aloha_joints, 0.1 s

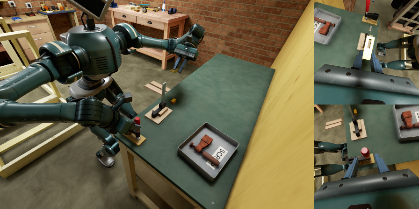R joints 104 71 -100 105 -53 66 -55, 445 -235 138, 9 64 -76, 99 -14 0, 47. L joints 73 43 -46 95 112 -94 138, 457 129 214, -9 -66 -74, -99 13 0, 22. Torso joints 289. Base. Camera 704 -517 568, -36 66 -66, 86 51 4
[1.278, 0.751, -0.800, 1.665, 1.947, -1.638, 2.401, 0.20, 1.807, 1.243, -1.750, 1.832, -0.925, 1.151, -0.967, 0.43, 0.289, 0.000, 0.000, 0.000]

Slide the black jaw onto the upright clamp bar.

[1.278, 0.752, -0.800, 1.665, 1.948, -1.638, 2.402, 0.00, 1.775, 1.224, -1.760, 1.849, -0.946, 1.099, -0.957, 0.43, 0.289, 0.000, 0.000, 0.000]
